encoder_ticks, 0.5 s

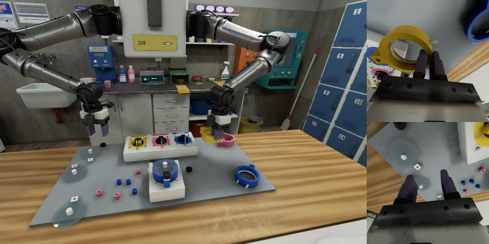R joints 59 61 -110 127 46 -65 94, 293 -270 147, 0 0 -100, 26 97 0, 50. L joints 72 47 -115 111 61 -61 -3, 399 231 149, 1 0 -100, 98 22 1, 12. Torso joints 574. Base. Camera 1000 -37 504, -89 18 -42, 19 98 2
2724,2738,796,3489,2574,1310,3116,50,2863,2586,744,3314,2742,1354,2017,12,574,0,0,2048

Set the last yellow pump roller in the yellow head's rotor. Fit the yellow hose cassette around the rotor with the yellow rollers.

2756,2849,801,3424,2658,1388,2935,50,2827,2547,807,3378,2714,1267,2356,0,574,0,0,2048
